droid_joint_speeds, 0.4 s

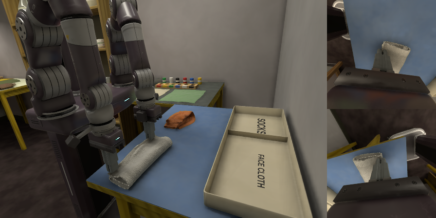R joints 8 17 28 132 0 3 -92, 290 -223 842, 0 0 -100, -99 10 0, 2. L joints -40 19 34 106 0 20 -55, 310 -21 843, 0 0 -100, 100 -9 -1, 3. Torso joints 671. Base. Camera 657 -560 1188, -43 83 -35, 90 43 -9

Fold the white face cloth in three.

[0.00, 0.02, 0.06, -0.01, -0.05, -0.08, 0.05, 1.00, -0.02, 0.02, 0.03, 0.01, 0.00, -0.06, 0.02, 0.97, 0.000, 0.000, 0.000, 0.000]
